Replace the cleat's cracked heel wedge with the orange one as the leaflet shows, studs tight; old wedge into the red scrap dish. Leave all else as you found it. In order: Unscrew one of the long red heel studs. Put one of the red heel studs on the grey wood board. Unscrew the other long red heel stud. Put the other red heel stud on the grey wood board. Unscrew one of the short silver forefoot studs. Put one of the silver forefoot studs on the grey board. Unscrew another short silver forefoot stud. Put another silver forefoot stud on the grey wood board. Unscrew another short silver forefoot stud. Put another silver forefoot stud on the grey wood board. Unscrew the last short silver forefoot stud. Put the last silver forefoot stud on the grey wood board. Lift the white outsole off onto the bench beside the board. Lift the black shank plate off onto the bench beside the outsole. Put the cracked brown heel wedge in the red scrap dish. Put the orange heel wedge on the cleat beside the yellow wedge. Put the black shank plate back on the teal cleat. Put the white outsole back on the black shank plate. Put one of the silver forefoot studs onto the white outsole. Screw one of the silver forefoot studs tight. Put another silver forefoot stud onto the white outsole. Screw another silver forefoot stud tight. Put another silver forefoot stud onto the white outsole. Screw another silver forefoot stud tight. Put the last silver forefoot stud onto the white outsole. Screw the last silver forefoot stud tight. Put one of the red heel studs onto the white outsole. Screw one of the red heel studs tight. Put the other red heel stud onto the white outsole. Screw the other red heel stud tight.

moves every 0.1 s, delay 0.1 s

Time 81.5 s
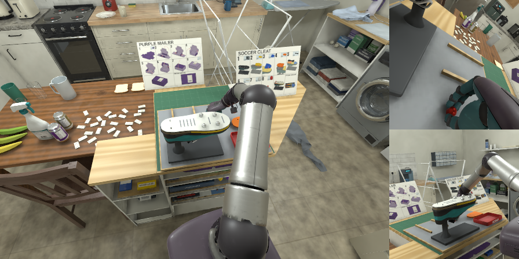C549 R530681428500600500401500510010t516533624i524557625m506559625r490543556l478541551e550583354

hold
Rt500503499i500498500m500497499
Rt499500500i500500501m500499500
Rt500498500i500502500m500502500
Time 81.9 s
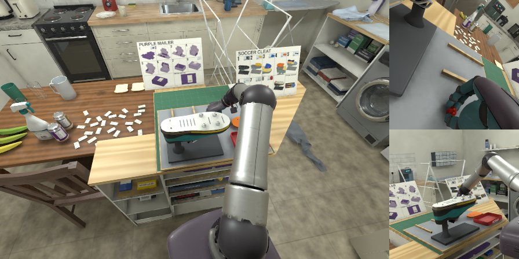C549 R530681428500600500401500510011t516533624i524557626m506560625r490543556l478541551e550583354

Rt500496500i500505500m500504500
Rt500492500i501512500m500509500r500499502l500499501
Rt500491500i500513500m500508500r500497503l501497503
Rt500491500i500512499m500505500r500498506l500498505
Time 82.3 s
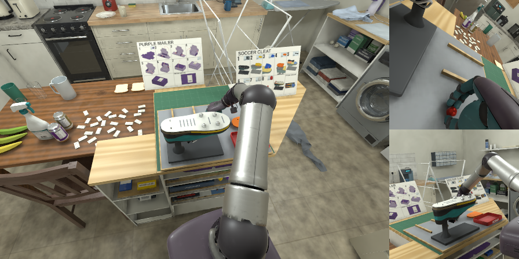C549 R530681428500600500401500510021t515528624i524563625m506566625r490542557l478541552e550583354

Rt500493500i499508499m500501500r500499504l500499503
Ri500502500r500500503l500500502
R500499499t500502501i500501501r500500505l501500504
R500495499t500508499i500497500m500498499r500500503l501500503
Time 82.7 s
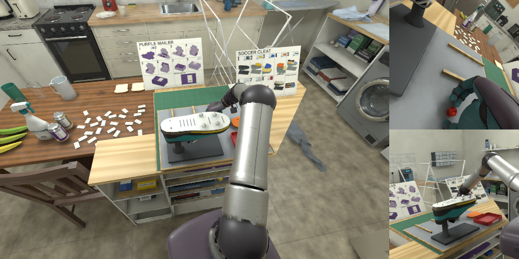C549 R530681428500600500401500510034t515522624i524573625m506568625r490540562l478539556e550583354

R500488499t501513498i499495499m500496498r500501499l501501500
R500476499500502500500t501512497i499495499m500495498r500500497l501500497
R500461499500505500500i500496499r500500497l501500497
R500445499500511500500t499492502i501500501m500503502r500499503l500500502
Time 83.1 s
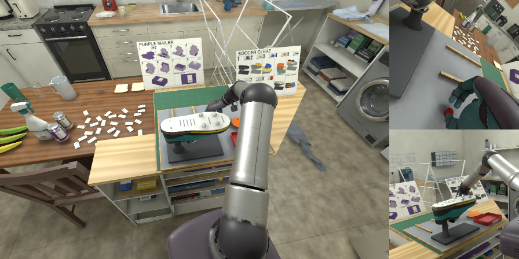C549 R530676427500600500401500511017t516534622i523568624m506564623r490541562l479539556e550581353

R500431499500518500500r500500504
R500420498500525500500e486443466
R499415497500531500500m500502500l500500502
R497417492500539500500t500499500m500501500
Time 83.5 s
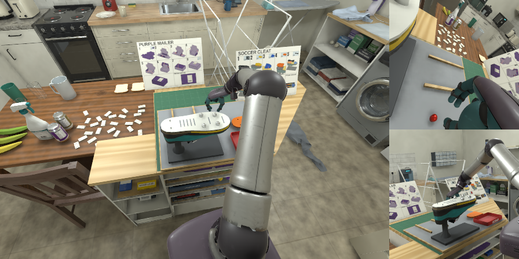C549 R531654428500600500405500531027t515526624i524568625m506568625r490540566l479539559e548567345

R495426485500549500500
R493439477499557500500
R492453471500561500500
R492466470500560500500
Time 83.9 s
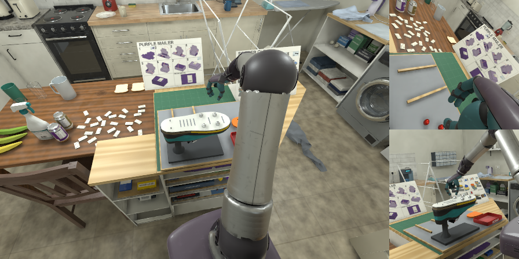C549 R529631423500600499435501576028t515525624i524568625m506568625r490540566l479539560e539546328

R492477472501555500500
R493484474501550500500
R493489475500546499500
R493493475500544499500
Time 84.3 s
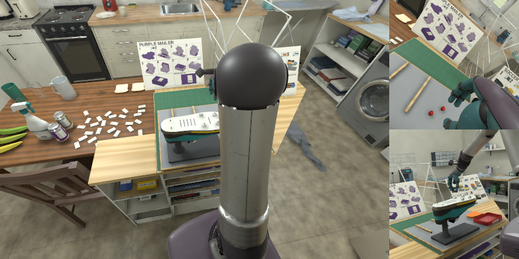C549 R526624413499600499498501600028t515525624i524568625m506568625r490540566l479539560e520535307

R493494476500544499500e442505475
R493496474500547499500e434512478
R492496471500551498500
R491496468500556498500
